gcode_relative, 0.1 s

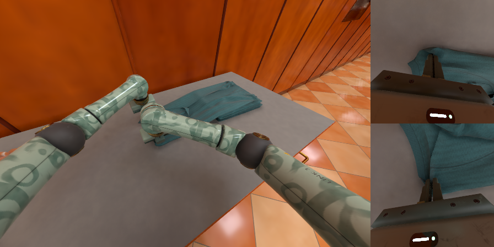R 562 124 778, 35 15 -92, 47 -88 3, 5. L 725 211 778, 26 9 -96, 49 -87 5, 2. Base. Head 0 45. Camera 219 0 1219, 71 0 -71, 0 -100 0

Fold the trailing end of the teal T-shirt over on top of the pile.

T1 G91 G1 X0.0 Y0.0 Z0.0 A0.0 B0.0 C0.0 S6.8
T2 G91 G1 X0.0 Y0.0 Z0.0 A0.0 B0.0 C0.0 S0.0
